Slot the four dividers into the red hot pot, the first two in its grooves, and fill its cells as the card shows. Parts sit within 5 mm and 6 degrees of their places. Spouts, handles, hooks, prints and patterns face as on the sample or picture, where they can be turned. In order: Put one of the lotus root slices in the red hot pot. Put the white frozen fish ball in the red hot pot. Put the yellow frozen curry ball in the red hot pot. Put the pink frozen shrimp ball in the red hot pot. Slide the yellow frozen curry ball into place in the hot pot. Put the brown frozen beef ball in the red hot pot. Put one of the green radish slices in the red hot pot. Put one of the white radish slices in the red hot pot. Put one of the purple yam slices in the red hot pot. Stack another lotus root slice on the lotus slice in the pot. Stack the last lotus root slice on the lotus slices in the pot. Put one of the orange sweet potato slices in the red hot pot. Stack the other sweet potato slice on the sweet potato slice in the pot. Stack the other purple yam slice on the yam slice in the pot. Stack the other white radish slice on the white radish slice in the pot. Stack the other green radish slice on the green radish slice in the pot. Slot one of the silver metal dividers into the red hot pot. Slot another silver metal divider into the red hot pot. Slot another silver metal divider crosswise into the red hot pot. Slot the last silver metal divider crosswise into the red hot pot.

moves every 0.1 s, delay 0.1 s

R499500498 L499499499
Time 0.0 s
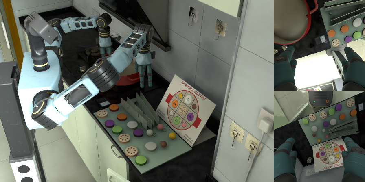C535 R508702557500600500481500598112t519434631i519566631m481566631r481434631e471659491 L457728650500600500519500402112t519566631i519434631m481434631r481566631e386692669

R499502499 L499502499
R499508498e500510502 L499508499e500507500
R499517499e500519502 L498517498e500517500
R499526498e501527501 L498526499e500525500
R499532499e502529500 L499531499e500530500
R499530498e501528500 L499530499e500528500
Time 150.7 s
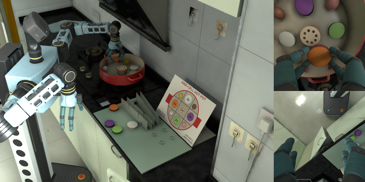C535 R433723510500600500518500598112t519434631i519566631m481566631r481434631e376700469 L466765713499600502408499461044t519530631i519470631m481470631r481530631e392719720

L495529526502490500500
L497524513501493500500
L498514505
hold
hold
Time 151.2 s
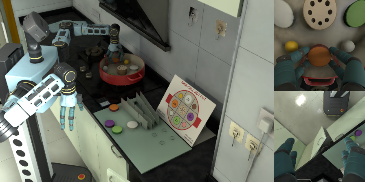C535 R433723510500600500518500598112t519434631i519566631m481566631r481434631e376700469 L465775725497600503415499448044t519530631i519470631m481470631r481530631e390719720

hold
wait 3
L499499498
hold
hold
hold
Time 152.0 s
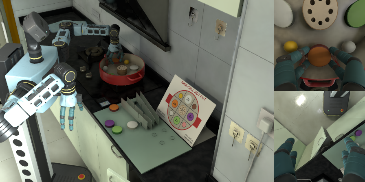C535 R433723510500600500518500598112t519434631i519566631m481566631r481434631e376700469 L465776725498600503415500448044t519530631i519470631m481470631r481530631e389719720

L499505499
L499511499
L499518499
L499521500
L499519500
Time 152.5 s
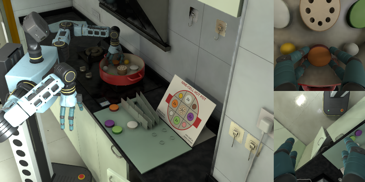C535 R433723510500600500518500598112t519434631i519566631m481566631r481434631e376700469 L465780725498600503415500448044t519530631i519470631m481470631r481530631e390719720

L499515500i500502500m500503500
L499508499t500499500i500501500m500501500r500499500
Lt500501500i500499500m500499500r500501500
Lt500504500i500497500m500497500r500504500
Lt500505500i500496500m500496500r500504500
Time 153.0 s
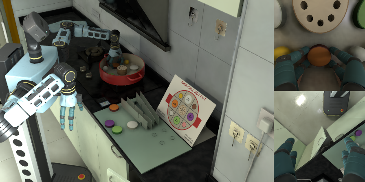C535 R433723510500600500518500598112t519434631i519566631m481566631r481434631e376700469 L465785725498600503415500448046t519531631i519469631m481469631r481531631e390719720

hold
Lm500497500r500502500
hold
L499498500i500499500
L500493500
L500486499
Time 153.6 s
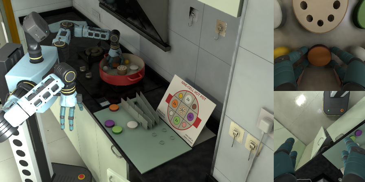C535 R433723510500600500518500598112t519434631i519566631m481566631r481434631e376700469 L465785725498600503415500448054t519535631i519465631m481465631r481535631e390719720

L499473499500503500500e497502501
L499460498500505500500e497503500
L499452492500509500500
L499451483500512500500t500502500i500498500m500498499r500502500
L499462467500516500500
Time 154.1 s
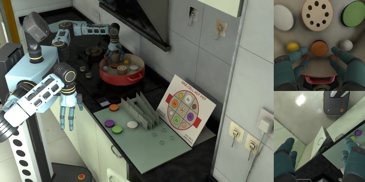C535 R433723510500600500518500598112t519434631i519566631m481566631r481434631e376700469 L465773724498600503412500452054t519535631i519465631m481465631r481535631e389719720

L499475452499518501500m500499500
L499487439499519501500
L499494433499519501500
L499498430499520501500
L499500429498521501500
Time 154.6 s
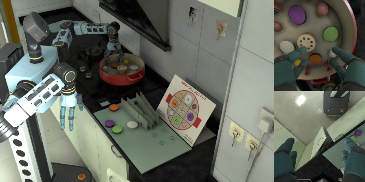C535 R433723510500600500518500598112t519434631i519566631m481566631r481434631e376700469 L465762701499600504402500479057t519537631i519463631m481463631r481536631e392718720

L499501429498522501500
L499501429498522500500
L499501428498521500500
L499501428498520500500
L499503429498520500500
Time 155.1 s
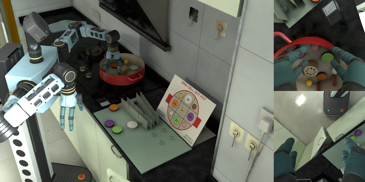C535 R433723510500600500518500598112t519434631i519566631m481566631r481434631e376700469 L466763672499600503400499510057t519537631i519463631m481463631r481536631e406718719

Re500500500 L499505429498521500500e554499479
L499508430498522500500e555498473
L499511432498523500500
L499519438498523500500
L499528446498522500500
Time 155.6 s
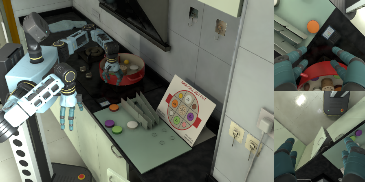C535 R433723510500600500518500598112t519434631i519566631m481566631r481434631e376700469 L466766642500600502408499540057t519537631i519463631m481463631r481536631e428718710

L499542459498521500500
L499553471499519500500
L498558483499516500500
L498556492499512500500
L498544498499508499500
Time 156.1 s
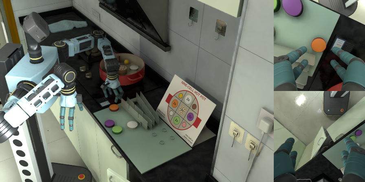C535 R433723510500600500518500598112t519434631i519566631m481566631r481434631e376700469 L467785628500600501423499564057t519537631i519463631m481463631r481536631e441723700

L498531500499505499500e500508499
L498516500499503499500
L499507500
hold
hold
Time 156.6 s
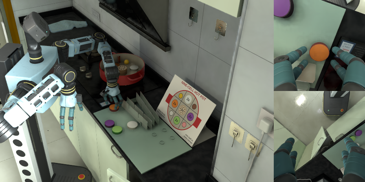C535 R432723510500600500518500598112t519434631i519566631m481566631r481434631e376700469 L466795627500600500427500568057t519537631i519463631m481463631r481536631e442727699

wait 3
L499505501
L500511502
L500515502
L500515501
L499511501
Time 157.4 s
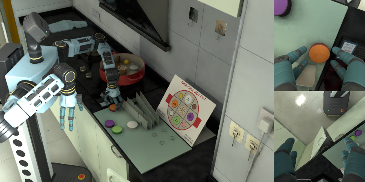C535 R433723510500600500518500598112t519434631i519566631m481566631r481434631e376700469 L467798628500600500427500568057t519537631i519463631m481463631r481536631e442728699

hold
hold
Lt500495500i500505500m500505500r500495500
hold
Lt500495500i500505500m500505500r500495500
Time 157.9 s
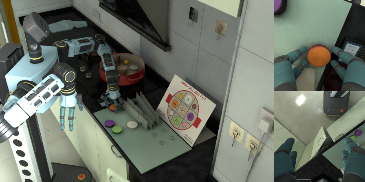C535 R433723510500600500518500598112t519434631i519566631m481566631r481434631e376700469 L466801628500600500427500568057t519537631i519463631m481463631r481536631e442729698

Lt500495500i500505500m500505500r500495500
Lt500495500i500505500m500505500r500495500
Lt500496500i500505500m500505500r500495500
Lt500499500i500504499m500504499r500497499
hold
hold
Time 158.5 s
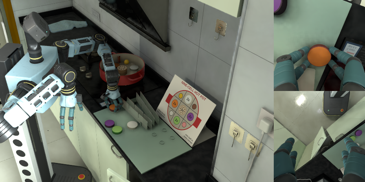C535 R433723510500600500518500598112t519434631i519566631m481566631r481434631e376700469 L466801628500600500427500568044t519530631i519470631m481469631r481530631e442729698

L499494500t500498500i500502500r500497500
L499487501
L500476502500497500500
L500467506500494500500
L499457514500490501500
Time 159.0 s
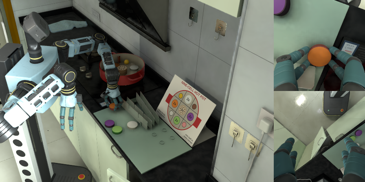C535 R433723510500600500518500598112t519434631i519566631m481566631r481434631e376700469 L466798628500600500427500568044t519530631i519470631m481470631r481531631e441728699

L499450525500487501500
L498447535501484501500
L498448543501482500500
L498454549501479500500
L499461552501478500500
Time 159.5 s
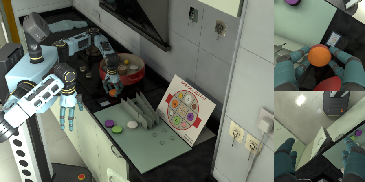C535 R433723510500600500518500598112t519434631i519566631m481566631r481434631e376700469 L466779637500600500417500555044t519530631i519470631m481470631r481530631e433721707

L499470556501477501500
L499478558501477501500
L498485560502477501500
L498491560502478500500
L498495560502478500500
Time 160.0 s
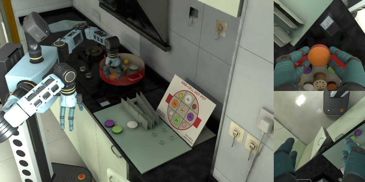C535 R433723510500600500518500598112t519434631i519566631m481566631r481434631e376700469 L466765662499600500403499523044t519530631i519470631m481470631r481530631e414718717

L498498559501479500500e464502509
L498499561502478500500e467503506
L498500564502478500500e469504504
L498500568502477500500e472502503
L498500570502477500500e476501501
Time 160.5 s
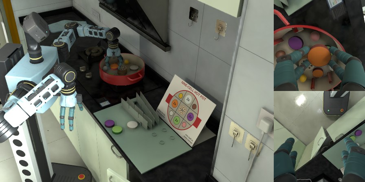C535 R433723510500600500518500598112t519434631i519566631m481566631r481434631e376700469 L466763687499600502400499491044t519530631i519470631m481470631r481530631e398719720

L498502571502478500500e481501501
L498505569502479500500
L498512561502481500500
L498519551502483500500
L498522533502486499500
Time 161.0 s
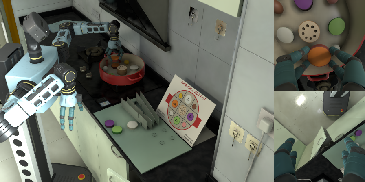C535 R433723510500600500518500598112t519434631i519566631m481566631r481434631e376700469 L465765716498600502408499460044t519530631i519470631m481470631r481530631e390719720

L498520518502490499500
L498512507
hold
L499501500
hold
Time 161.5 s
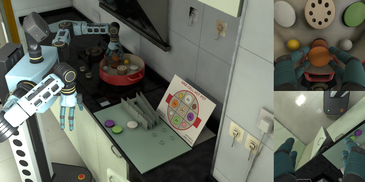C535 R433723510500600500518500598112t519434631i519566631m481566631r481434631e376700469 L465772725498600503415500448044t519530631i519470631m481470631r481530631e389719720

hold
L499505499
L499511499
L499518499
L500521499
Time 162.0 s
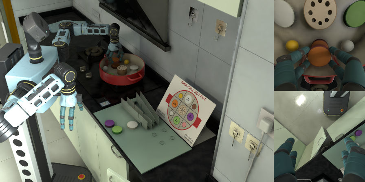C535 R433723510500600500518500598112t519434631i519566631m481566631r481434631e376700469 L465775725498600504415500448044t519530631i519470631m481470631r481530631e389719720

L500519499
L499515499m500502500
Lt500499500i500501500m500501500r500499500
L499503499t500501500i500499500m500499500r500501500
Lt500504500i500496500m500497500r500504500
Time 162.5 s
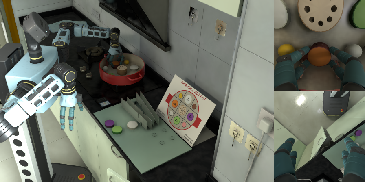C535 R433723510500600500518500598112t519434631i519566631m481566631r481434631e376700469 L465781725498600504415500448044t519530631i519469631m481469631r481531631e390719720

Lt500505500i500495500m500496500r500505500
hold
L499499500i500498500r500502500
hold
L499498500
L499493500
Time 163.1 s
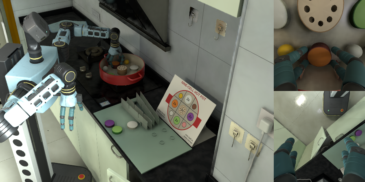C535 R433723510500600500518500598112t519434631i519566631m481566631r481434631e376700469 L465782725498600504415500448054t519535631i519465631m481465631r481535631e390719720

L499485499
L499471498
L500460495t500501500m500499500r500501500e501502501
L500456485e503503500
L500460472499500500500
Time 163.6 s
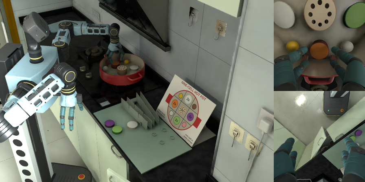C535 R433723510500600500518500598112t519434631i519566631m481566631r481434631e376700469 L465772724498600504415500448054t519535631i519465631m481465631r481535631e389718720

L501472455
L502484442
L503494433
L502498429
L502500428499500500500
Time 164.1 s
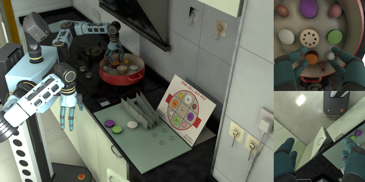C535 R433723510500600500518500598112t519434631i519566631m481566631r481434631e376700469 L466763706498600503415500448054t519536631i519465631m481465631r481536631e393719720

L501500427
L501501427
L501501427498500500500
L500502427
L499503427
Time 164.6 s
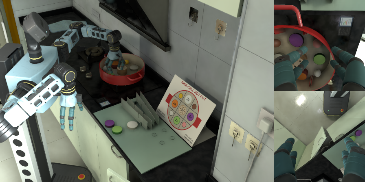C535 R433723510500600500518500598112t519434631i519566631m481566631r481434631e376700469 L468763673498600503415500448055t519536631i519465631m481465631r481536631e407718718

Re500500500 L497503428498500499500e551498479
L496504428
L495504428
L494505428
L494506427
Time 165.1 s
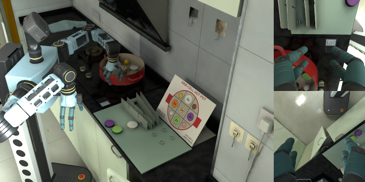C535 R433723510500600500518500598112t519434631i519566631m481566631r481434631e376700469 L467764642499600503415501448055t519536631i519465631m481465631r481536631e429718709

L493507428498500500500e549500451
L492508428e545499446
L491509429e540500443
L490514430498500499500e535504441
L490521433e529507442
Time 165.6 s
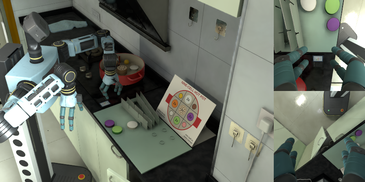C535 R433723510500600500518500598112t519434631i519566631m481566631r481434631e376700469 L465767612499600502415500448055t519536631i519465631m481465631r481536631e450718689

L491535444
L493548457
L495555474
L497555487
L498545496
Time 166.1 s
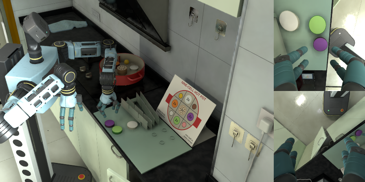C535 R433723510500600500518500598112t519434631i519566631m481566631r481434631e376700469 L463784592499600502415500448055t519536631i519465631m481465631r481536631e459724668

L498532500
L498518501
hold
L499502500
hold
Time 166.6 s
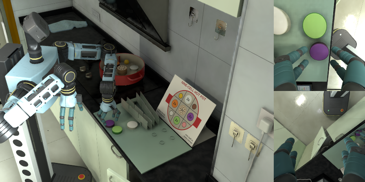C535 R432723510500600500518500598112t519434631i519566631m481566631r481434631e376700469 L462795591500600501415500448055t519536631i519465631m481465631r481536631e459730667

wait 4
L499500502
hold
hold
L499499502
hold
hold
hold
L499506501499500500500
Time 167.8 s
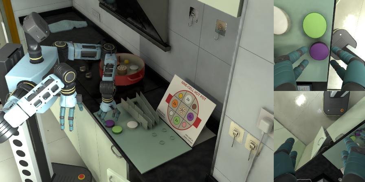C535 R433723510500600500518500598112t519434631i519566631m481566631r481434631e376700469 L462795592500600501415500448055t519536631i519465631m481465631r481536631e459730667

L499511502
L499516502
L499516502e500503498
L499512501e500502498
hold
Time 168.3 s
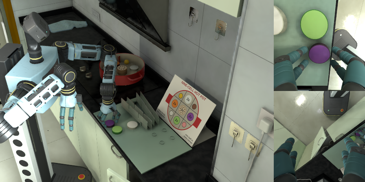C535 R433723510500600500518500598112t519434631i519566631m481566631r481434631e376700469 L462800592499600500415500448055t519536631i519465631m481465631r481536631e458732667

hold
Lt500495500i500505500m500505500r500495500
hold
Lt500495500i500505500m500505500r500495500
Lt500495500i500505500m500505500r500495500
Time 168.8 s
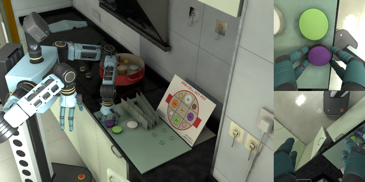C535 R432723510500600500518500598112t519434631i519566631m481566631r481434631e376700469 L462801592500600500415500448048t519532631i519468631m481467631r481533631e458732667

Lt500495500i500505500m500505500r500495500
Lt499500500i500501500m500505500r500495500
Lt500501500m500500499r500498500
Lt500497499i500505499m500504499r500497499
L499498501i500505499m500503499
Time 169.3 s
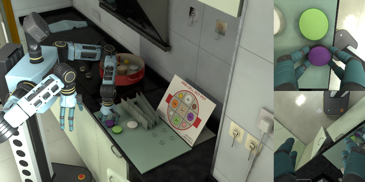C535 R432723510500600500518500598112t519434631i519566631m481566631r481434631e376700469 L462801592500600500415500448044t518530631i519470632m481471631r481528631e458732667

L499494501
L499487501m500504500
L500477504
L502469510
L506464524
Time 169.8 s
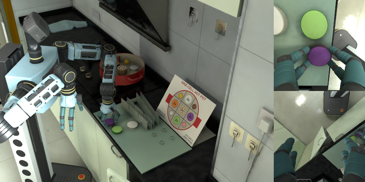C535 R433723510500600500518500598112t519434631i519566631m481566631r481434631e376700469 L462799592500600500415500448042t519529631i519471631m481471631r481528631e458731668

L510463538
L514465551500500499500
L516468558
L517470561e473482551
L517471562500500500500
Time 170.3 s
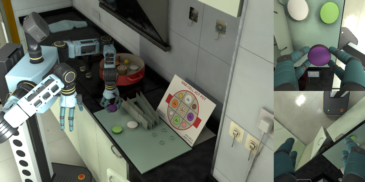C535 R433723510500600500518500598112t519434631i519566631m481566631r481434631e376700469 L467783607501600499415500448042t519529631i519471631m481471631r481528631e453724683

L517472562
L517472562500500500500
L517475563500500500500
L518477564
L518481565500500500500
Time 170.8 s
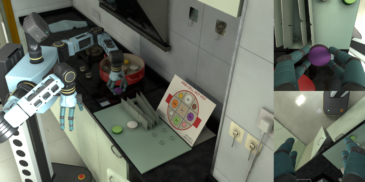C535 R433723510500600500518500598112t519434631i519566631m481566631r481434631e376700469 L474771633501600498415500448042t519529631i519471631m481471631r481528631e438719703

L518483566
L518488566
L518491567500500499500
L519497567
L518502566
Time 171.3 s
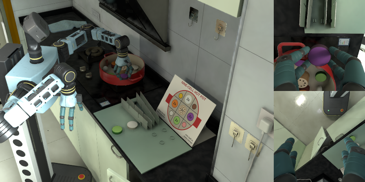C535 R433723510500600500518500598112t519434631i519566631m481566631r481434631e376700469 L481765658501600497415499448042t519529631i519471631m481471631r481528631e424718713

L516512559
L513520549
L508523532
L504520517
L501513506
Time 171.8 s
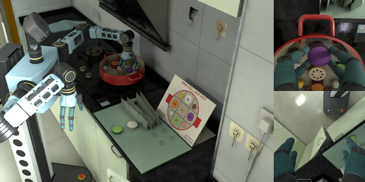C535 R433723510500600500518500598112t519434631i519566631m481566631r481434631e376700469 L489769684502600496415499448042t519529631i519471631m481471631r481528631e417719716

hold
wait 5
L499499499
hold
hold
L499504499
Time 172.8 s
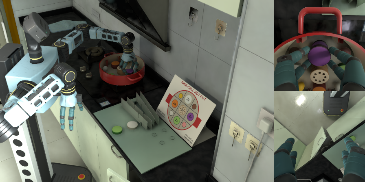C535 R433723510500600500518500598112t519434631i519566631m481566631r481434631e376700469 L489773685502600497415500448042t519529631i519471631m481471631r481528631e417720716

L498510499
L498517500
L498520500
L499519500
L499514499t500498500i500503499m500503499r500498500
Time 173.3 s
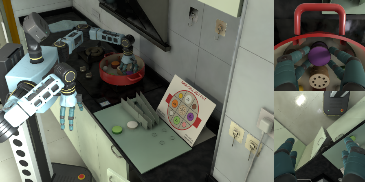C535 R433723510500600500518500598112t519434631i519566631m481566631r481434631e376700469 L489778685502600497415500448042t519529631i519471631m481471631r481528631e417720716

L499508500t500499500i500501500m500501500r500499500
Lt500501500i500499500m500499500r500501500
Lt500503500i500497500m500497500r500503500
Lt500504500i500496500m500495500r500505500
Li500496500m500496500r500504500
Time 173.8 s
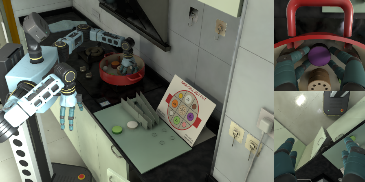C535 R433723510500600500518500598112t519434631i519566631m481566631r481434631e376700469 L489781685502600497415500448045t519531631i519469631m481470631r481530631e417721716

Lm500496500r500503500
Li500499500m500498500
L499498500
L498493500
L498485500
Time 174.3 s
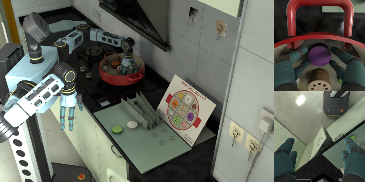C535 R433723510500600500518500598112t519434631i519566631m481566631r481434631e376700469 L489781685502600497415500448051t519534631i519466631m481466631r481533631e417721716

L499471499499503500500
L499459496500506500500t500504500i500496500m500496500r500505500
L500456485500511500500
L500460472501514500500e515492493
Re500497500 L501473454501517500500e524492489
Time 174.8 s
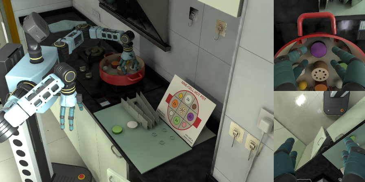C535 R432723510500600500518500598112t519434631i519566631m481566631r481434631e376700469 L489768683502600496411500455058t519537631i519463631m481463631r481537631e417720715

L502485440501518500500t500501500e530493484
L503495432501520500500
L503499429501521499500
L503502428500522499500
L502503428500522499500
